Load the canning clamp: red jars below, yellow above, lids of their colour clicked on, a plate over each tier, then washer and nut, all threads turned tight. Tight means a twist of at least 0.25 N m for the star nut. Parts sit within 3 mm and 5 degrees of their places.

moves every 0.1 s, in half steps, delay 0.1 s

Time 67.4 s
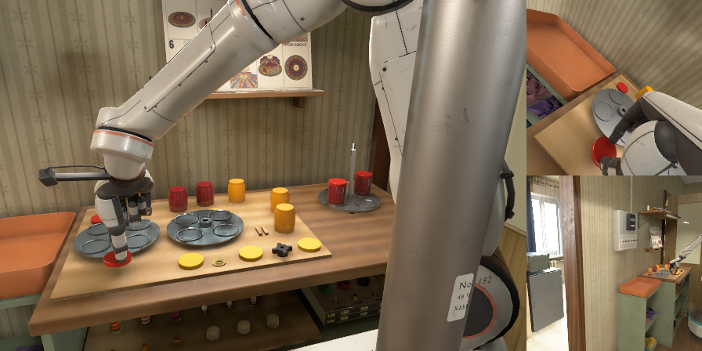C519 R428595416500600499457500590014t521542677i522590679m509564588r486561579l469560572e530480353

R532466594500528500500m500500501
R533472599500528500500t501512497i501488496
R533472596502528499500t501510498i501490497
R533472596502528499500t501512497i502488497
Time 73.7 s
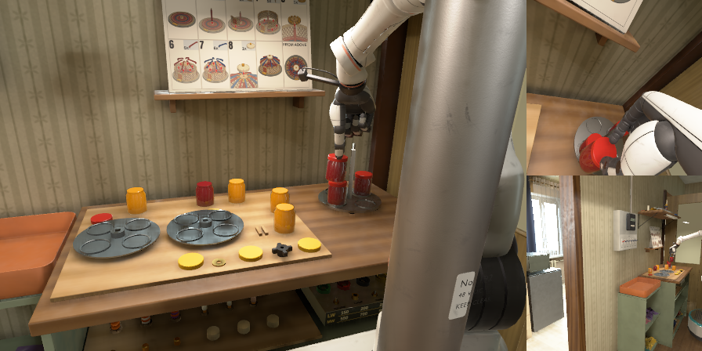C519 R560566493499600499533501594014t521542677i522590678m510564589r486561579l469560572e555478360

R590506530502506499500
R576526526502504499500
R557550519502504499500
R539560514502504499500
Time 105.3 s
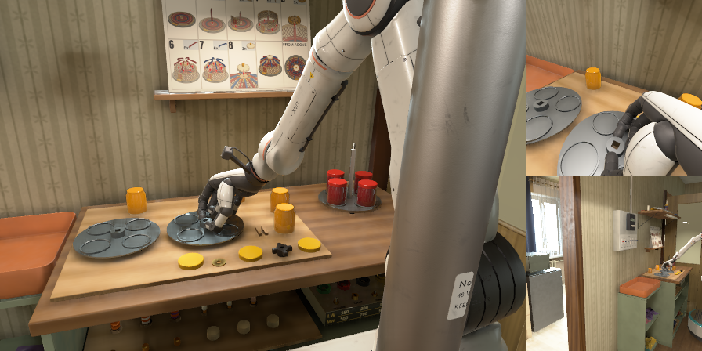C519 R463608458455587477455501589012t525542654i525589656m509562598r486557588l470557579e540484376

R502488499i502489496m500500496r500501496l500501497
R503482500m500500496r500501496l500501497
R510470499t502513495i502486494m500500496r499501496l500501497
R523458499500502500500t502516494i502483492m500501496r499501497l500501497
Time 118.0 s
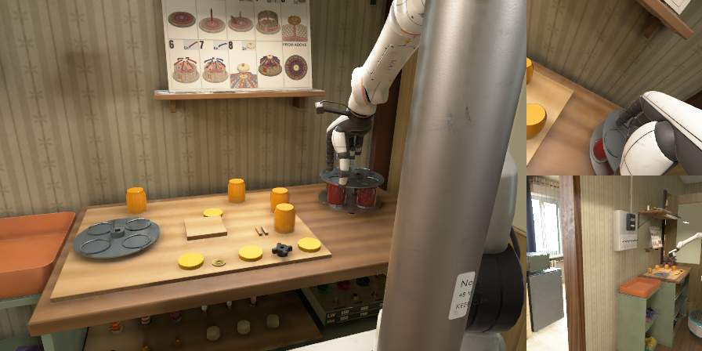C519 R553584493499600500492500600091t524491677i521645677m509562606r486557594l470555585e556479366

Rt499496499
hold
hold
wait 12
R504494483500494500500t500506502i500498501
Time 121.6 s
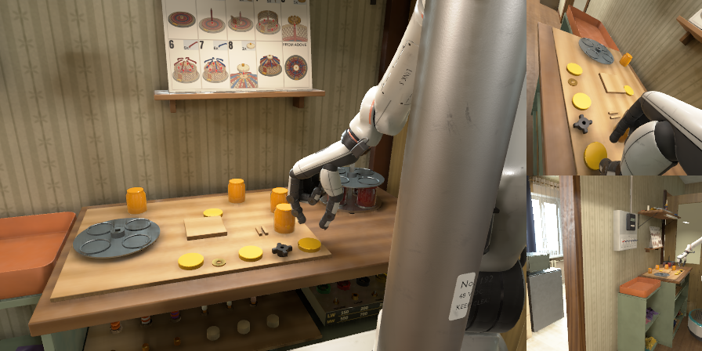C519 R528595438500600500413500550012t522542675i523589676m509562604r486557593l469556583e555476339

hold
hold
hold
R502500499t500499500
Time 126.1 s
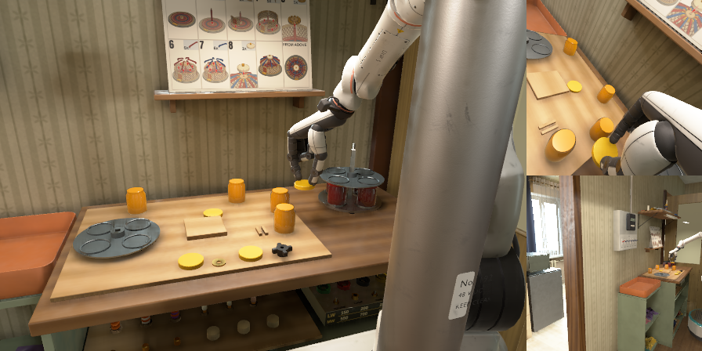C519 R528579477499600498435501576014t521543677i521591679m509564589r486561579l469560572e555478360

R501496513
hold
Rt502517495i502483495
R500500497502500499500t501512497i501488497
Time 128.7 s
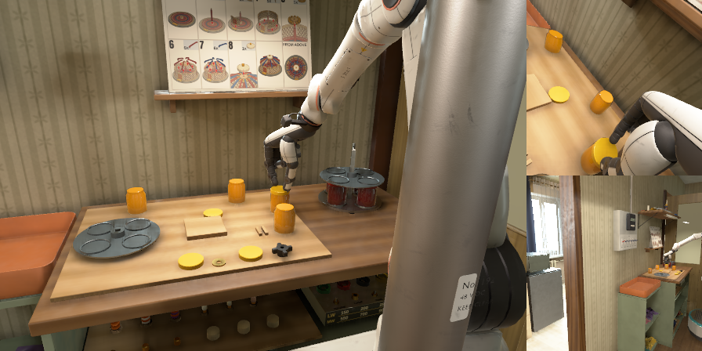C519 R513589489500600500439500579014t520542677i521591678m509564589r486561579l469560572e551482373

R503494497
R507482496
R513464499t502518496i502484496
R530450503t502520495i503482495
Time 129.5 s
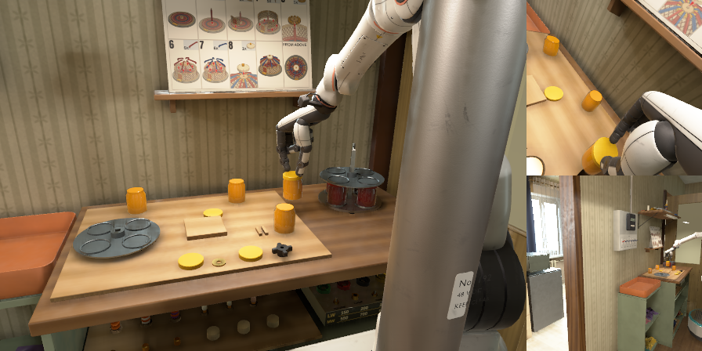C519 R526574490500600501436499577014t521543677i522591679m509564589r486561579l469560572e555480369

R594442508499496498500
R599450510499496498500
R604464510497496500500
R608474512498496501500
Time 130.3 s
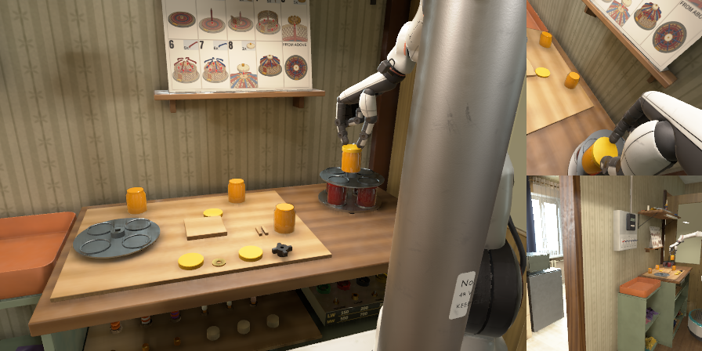C519 R569558497499600501432498573014t521543677i522592679m509564589r486561579l469560572e567485379

R572496567499506498500
R548506586499508498500
R518516591502510499500
R499516578502508499500
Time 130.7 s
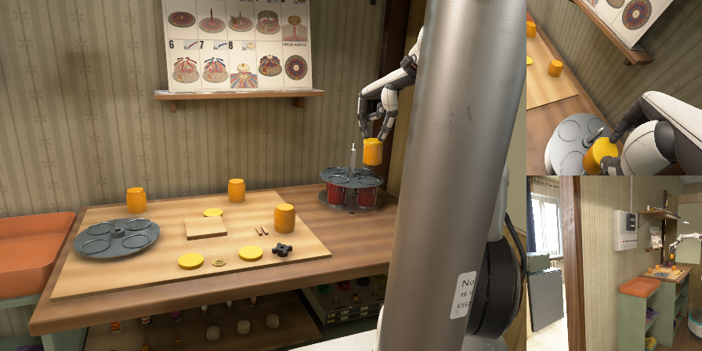C519 R583558513499600499435500576014t521543677i522592679m509564589r486561579l469560572e574498396

R490512556503506497500
R491504532
hold
R496496501
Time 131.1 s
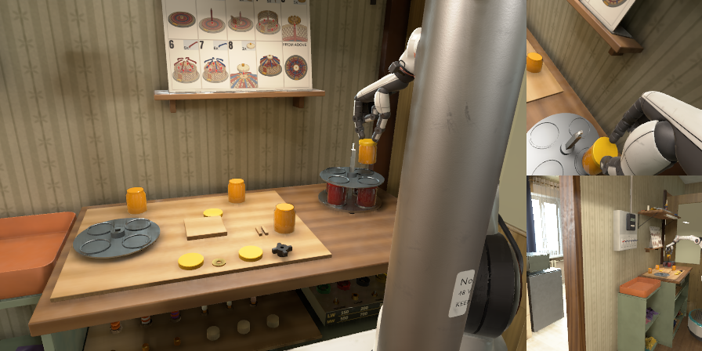C519 R582561524500600499438500579013t521543677i522592679m509564589r486561579l469560572e575504403

hold
hold
hold
hold
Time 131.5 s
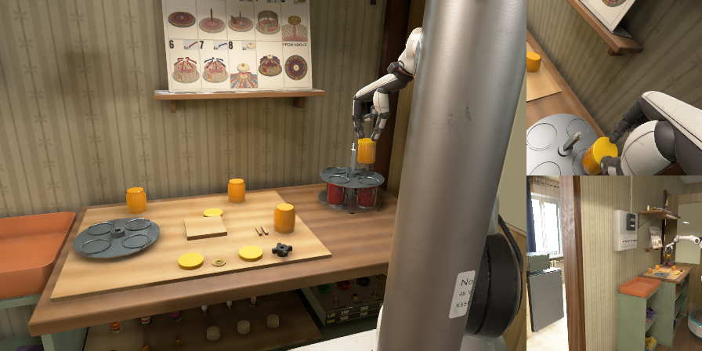C519 R582561524500600500438500579013t521543677i522592679m509564589r486561579l469560572e575504403

R496494498
hold
hold
hold
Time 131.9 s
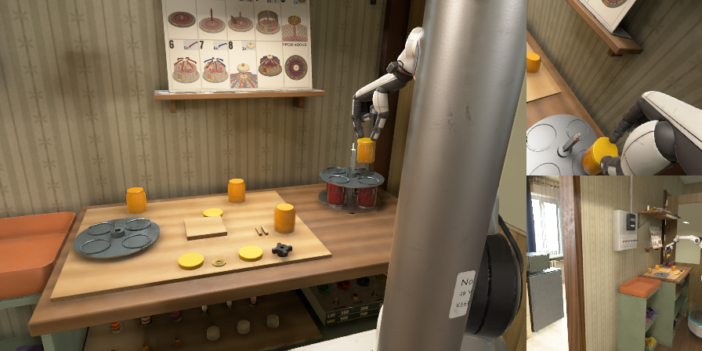C519 R581561524500600500438500579013t521543677i522592679m509564589r486561579l469560572e575504403

R499514493498500501500
R496530490
R498536491
R498526494501500502500
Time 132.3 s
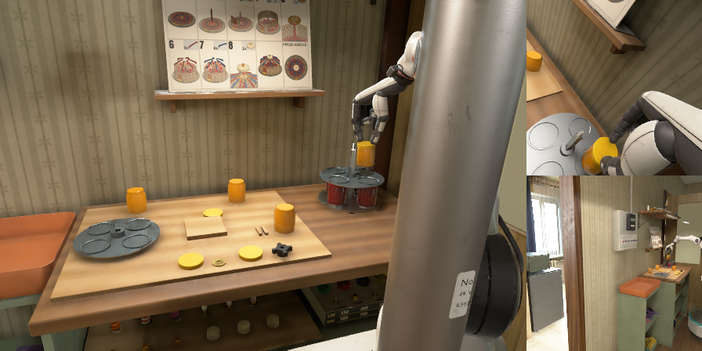C519 R581566523499600499438500579013t521543677i522592679m509564589r486561579l469560572e575503402

R500518497
R502510499
R502504499
hold
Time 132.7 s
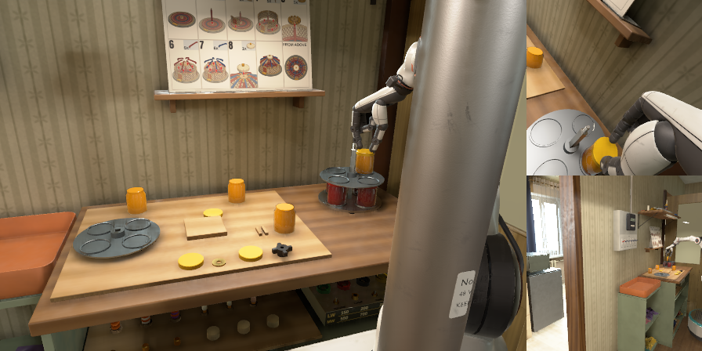C519 R581570524498600500438499579013t521543677i522592679m509564589r486561579l469560572e575503402

hold
Rt502522494i503478493
Rt502516495i502484495m500500503r500499502l501499502
Rt501504498i500495498m500498510r500499506l501497507
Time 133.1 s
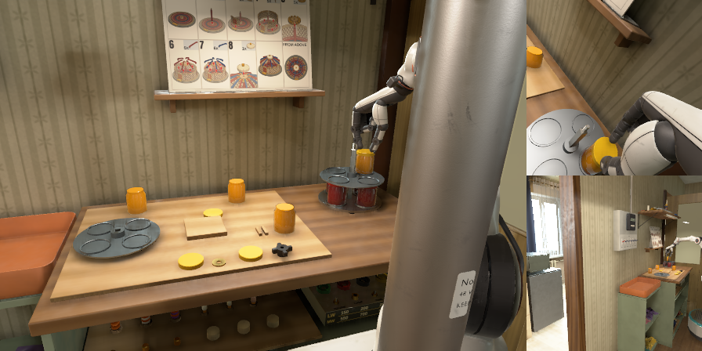C519 R581570524498600500438499579014t521543677i522592679m509564589r486561580l469559573e575503402

Rt501496499i500502499m499500510r500497512l502495509
Rt501495500i500503500m499499512r500498506l501498509
Rt501495500i500504500r500500503
Rt500495500m500499505r500500503l500500502
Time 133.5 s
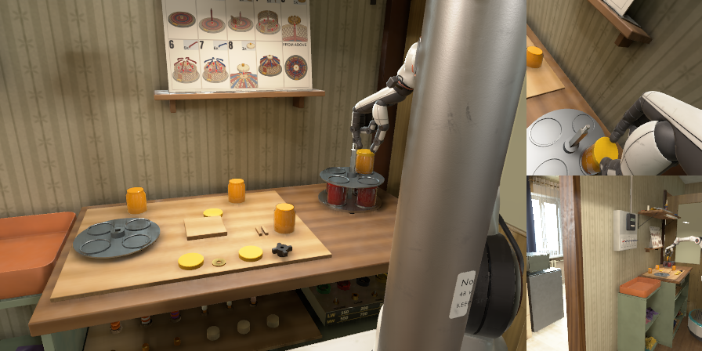C519 R581570523498600500438499579018t521539676i522594678m509561603r486558589l470556583e575503402

Rt500497500i499503500m500500502l500500502
Rt500499500
Rt500501500i499500500r500499502
R500496497t501508499i501493499m500500498r500499500l501500498
R500494497t502514497i502486497m500499495r500500496l501500496
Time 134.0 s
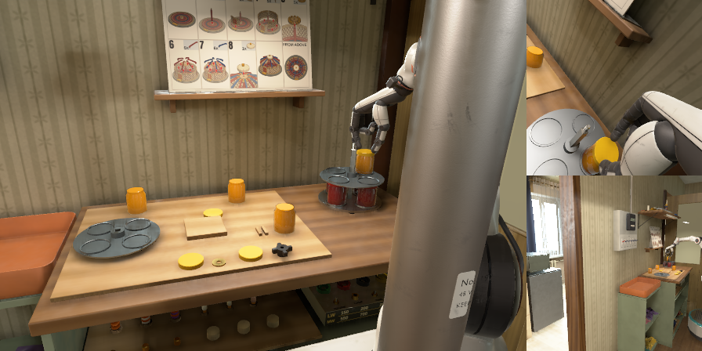C519 R581570523498600500438499579021t521537676i521596678m509561605r486558593l469556585e575503402

R500488497t501517496i502483495
R495476494t501510498i501489497m500500495r500500496l501501496
R485462486t499490502i498510502m500500503r500500503l500500503
R464450468500496500500m500502505r500500503l500500503
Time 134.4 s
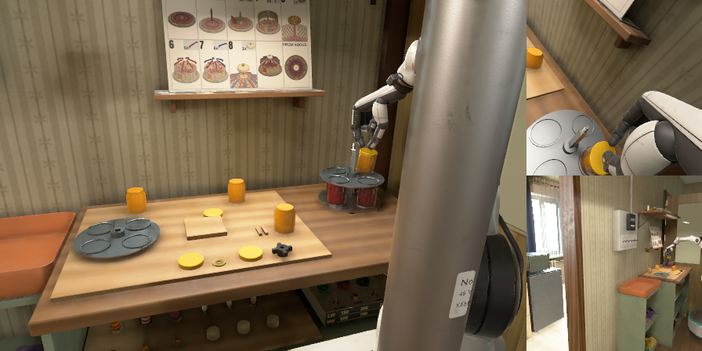C519 R581567523498600500438499579000t523552673i523581675m509561599r486557588l470556580e574502401

R443446449500492500500i498511503
R426460440499492498500i500502501m500501503r500500502l500500502
R418482436499492498500
R412510439500490500500
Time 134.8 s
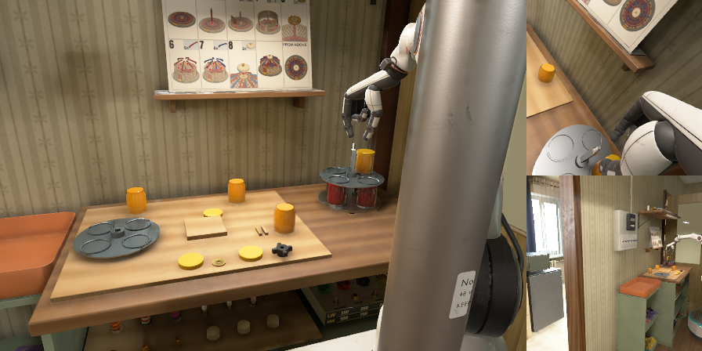C519 R568558512499600500435499576019t521538676i522595678m509562605r486557593l470556584e567491389

R411526440498490501500
R412536444498490501500
R410538448498490501500
R408538450498490501500
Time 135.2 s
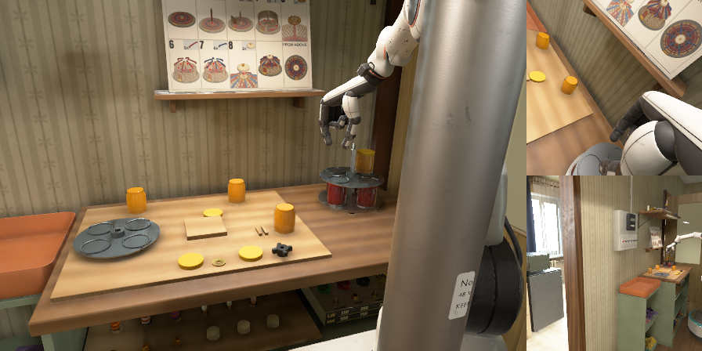C519 R548564500499600500429499571019t521538676i522595678m509562606r486557593l470556585e560484378

R407536454498490501500
R405536458500490500500
R405538461500490500500
R403538465500492503500
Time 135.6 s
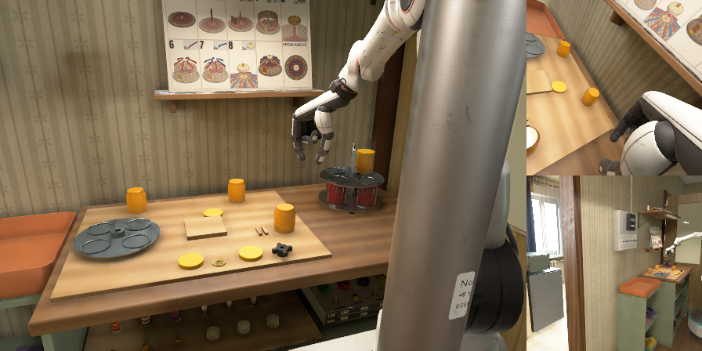C519 R528573491500600500425500566019t521538676i522595678m509562606r486557593l470556585e555482373

R401538469500492503500
R403536473501490502500
R401538475501490502500
R401538480500490503500
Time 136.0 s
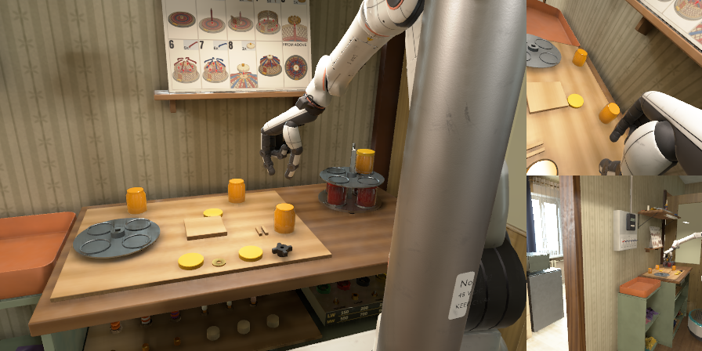C519 R506582484500600499420500560019t521538676i522595678m509562606r486557593l470556585e550482373

R402536485500490503500
R399538487501492502500
R399536490501492502500
R401536496501492502500
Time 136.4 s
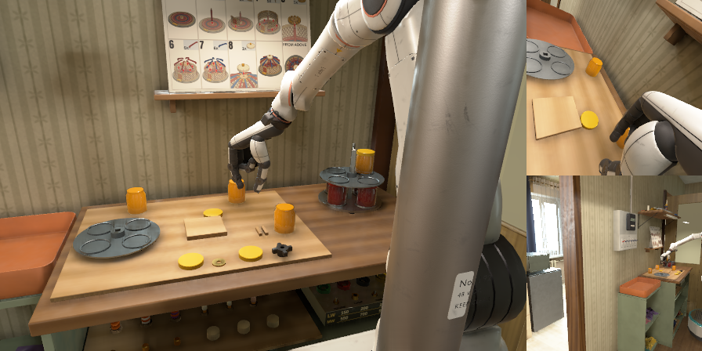C519 R484590481500600499416501555019t521538676i522595678m509562606r486557593l470556585e542485379

R412532500501492502500
R433524500501494504500
R455514500501496504500
R480504501
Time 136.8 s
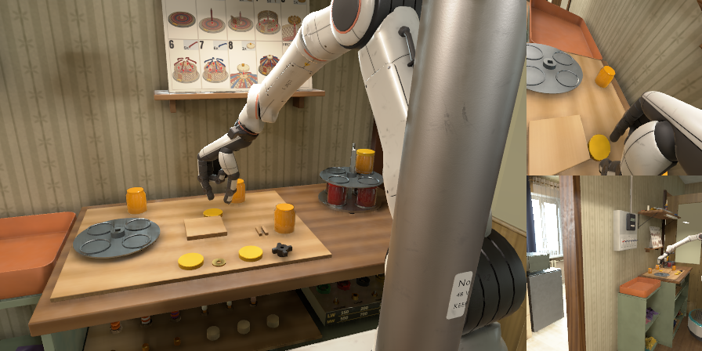C519 R468597481500600499414501550019t521538676i522595678m509562606r486557593l470556585e537489383

R496498501
hold
hold
hold
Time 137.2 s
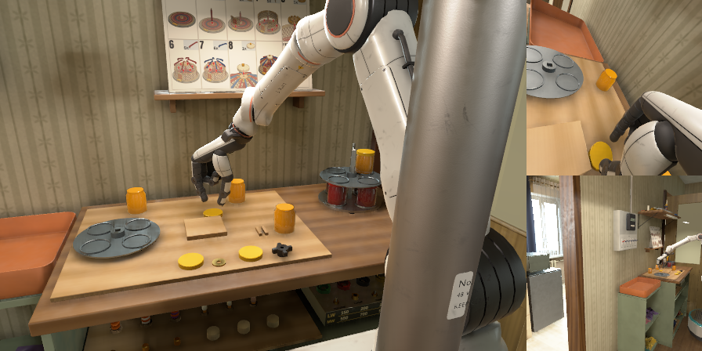C519 R465597481499600499413500550019t521538676i522595678m509562606r486557593l470556585e536489384

hold
R503498500
R506498500
hold
hold
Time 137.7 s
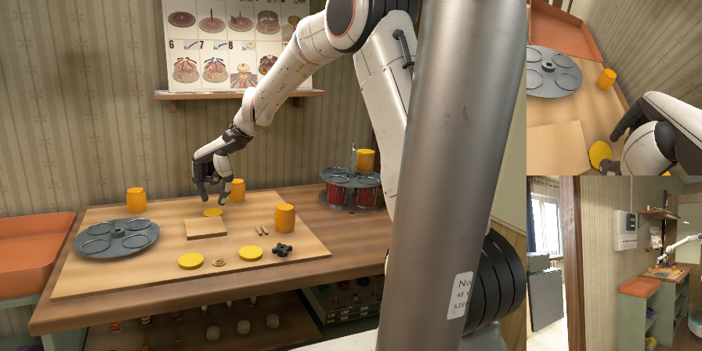C519 R466598481499600499413500550019t521538676i522595678m509562606r486557593l470556585e536489384

hold
R500514500502500499500
R500530503
R500536500
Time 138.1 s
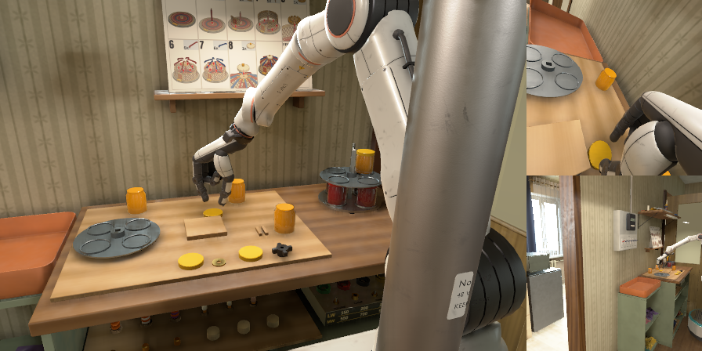C519 R466600481500600500413500550019t521538676i522595678m509562606r486557593l470556585e535490386

R502526499
R503512497
hold
hold
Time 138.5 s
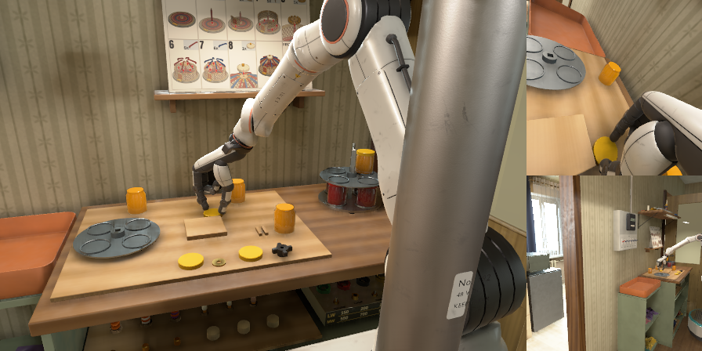C519 R466604482500600500413500550019t521538676i522595678m509562606r486557593l470556585e535491387

Ri499500499
Rt500502500i499496499
Rt500504501i500495500
hold
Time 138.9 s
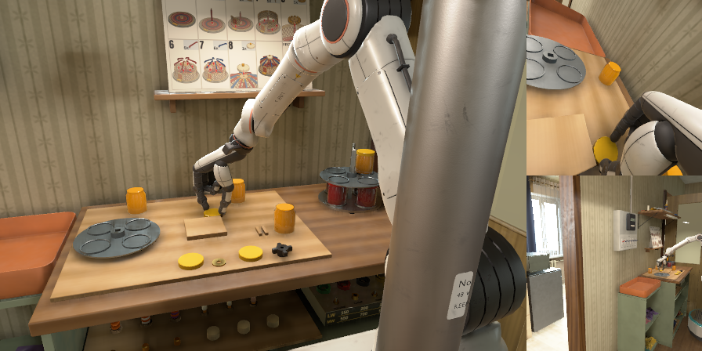C519 R466604481500600500413500550018t521539676i521594678m509562606r486557593l470556585e535491387

Rt500504500i501495500
Rt500506500i501493500
Rt500506500i501493500
Rt500502499i500497499
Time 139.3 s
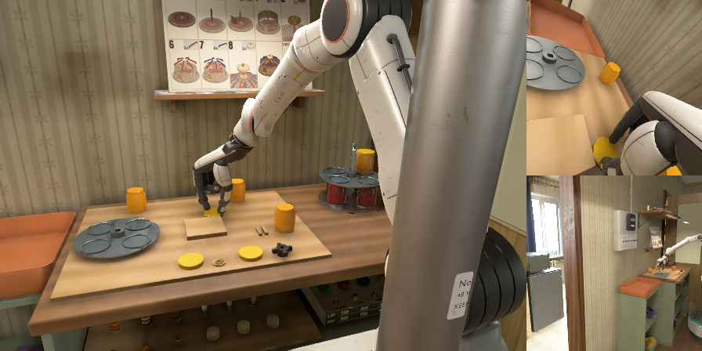C519 R466604482500600500413500550013t521542677i522590679m509562606r486557593l470556585e535491387

Rt501508497i501491497m500500498r499500499l501500498
Rt501515495i502484494m500499495r499500496l501500496
Rt502520494i503480493
Rm500500495r500500496l501501496
Ri503480494m500500495r500501496l501501496
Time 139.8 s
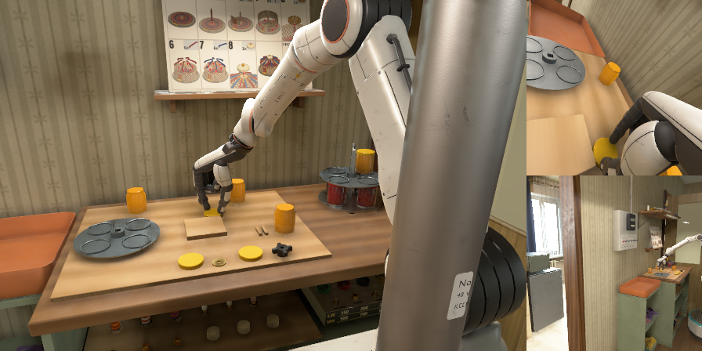C519 R466604482500600500413500550013t521542677i522590678m509562601r486557589l470556581e535491387

R502500499r500501496
Rm500500496r500501496l500501497
Rm500500496r500501496l500501497
hold
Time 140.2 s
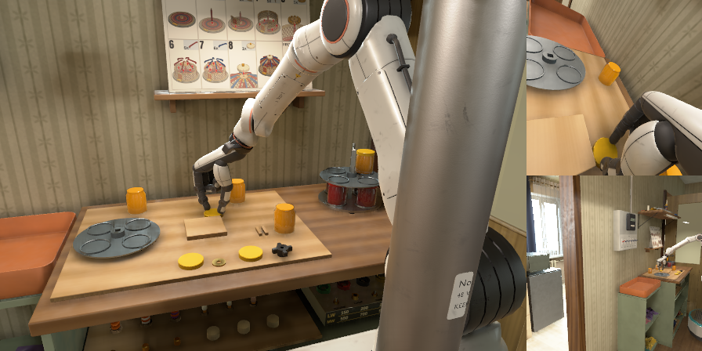C519 R466604482500600500413500550013t521541677i522590678m510562595r486558584l470558576e535491387

R502498499m500500496r500501496l500501497
R502494499
R504490499t502518495i503483495m500501497r499502497l500501498
R506474500500502500500t502512497i502488497m500501497l500501498
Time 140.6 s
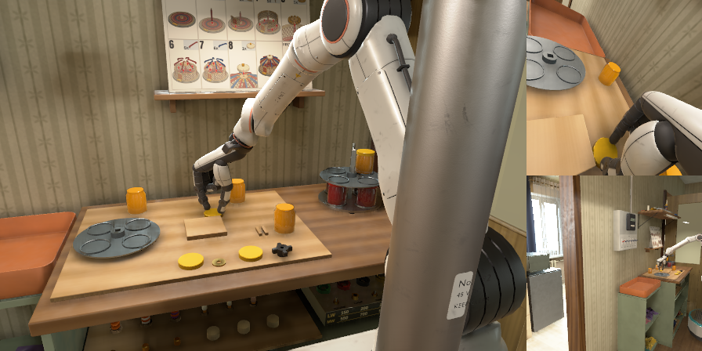C519 R466604482500600500413500550013t520542677i521590678m510562591r486559580l469559573e535491387

R511458506500504500500t501510498i501490498m499502498r499502499
R524438519500512500500i501489497
R540428531500520500500i501490497
R551424540500524500500t502511497i502489497
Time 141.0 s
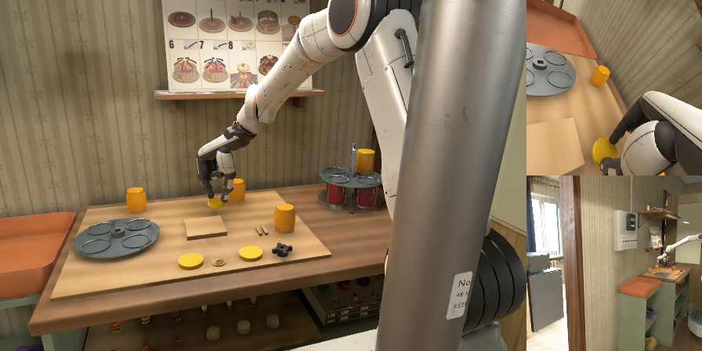C519 R470592486499600500418500557015t520541677i521590678m509564589r485561579l468560572e538488383

R558430545500528500500t502513497i502488497l501500500
R563448551500532500500t502515496i502486496
R570468556502534499500t502517495i502484495
R569482554500534497500t503519495i503482495
